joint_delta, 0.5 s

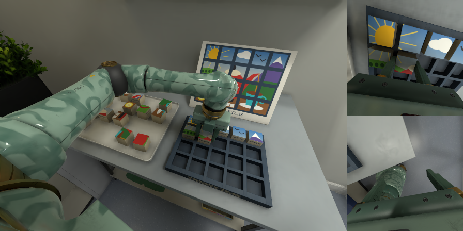R joints 84 77 -69 143 -130 115 -154, 350 -291 79, 0 0 -100, 0 -100 0, 110. L joints 97 26 -88 98 119 -109 117, 511 88 44, 0 1 -100, 17 -99 -1, 48. Torso joints 215. Base. Head 30 45. Camera 192 41 451, 61 35 -71, 50 -87 0

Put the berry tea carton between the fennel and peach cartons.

L533504500506539485510500
